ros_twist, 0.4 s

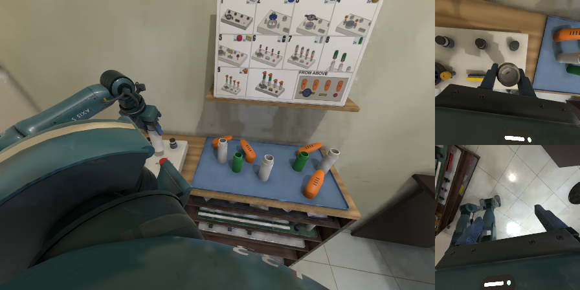R 282 -361 257, 0 0 -100, 0 -100 0, 110. L 206 576 189, 28 19 -94, 59 -81 1, 41. Base. Head 49 41. Camera 84 64 529, 49 57 -66, 76 -65 0

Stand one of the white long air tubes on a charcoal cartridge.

right_twist: {linear: {x: 0.000, y: 0.000, z: 0.000}, angular: {x: 0.00, y: 0.00, z: 0.00}}
right_gripper: {position: 0.110}
left_twist: {linear: {x: -0.130, y: 0.196, z: 0.026}, angular: {x: 0.03, y: -0.03, z: -0.07}}
left_gripper: {position: 0.031}
cmd_vel: {linear: {x: 0.000, y: 0.000}, angular: {z: 0.000}}
head: {pan: 0.00, tilt: 0.00}
